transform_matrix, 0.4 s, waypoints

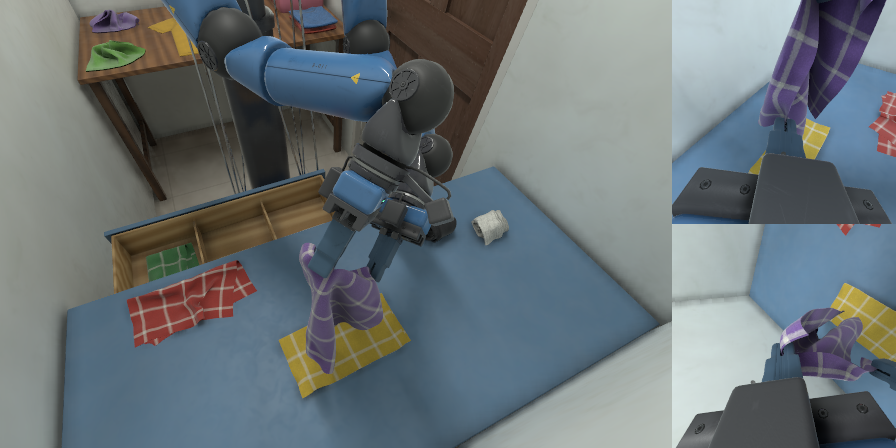R 661 -89 1079, 27 -61 -74, -52 56 -65, 2. L 648 7 966, 53 -72 -44, -84 -50 -20, 2. Base. Camera 860 -170 1444, -55 27 -79, 41 91 2
right matrix: -0.811 -0.520 0.267 0.661 -0.559 0.557 -0.615 -0.089 0.171 -0.648 -0.742 1.079; gripper: 0.002
left matrix: 0.079 -0.842 0.534 0.648 -0.479 -0.502 -0.720 0.007 0.875 -0.199 -0.442 0.966; gripper: 0.002
base: 0.000 0.000 0.000

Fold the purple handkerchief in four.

right matrix: -0.763 -0.558 0.328 0.659 -0.636 0.552 -0.540 -0.090 0.120 -0.620 -0.775 1.079; gripper: 0.004
left matrix: -0.103 -0.832 0.544 0.648 -0.628 -0.370 -0.685 0.010 0.772 -0.412 -0.485 0.967; gripper: 0.000
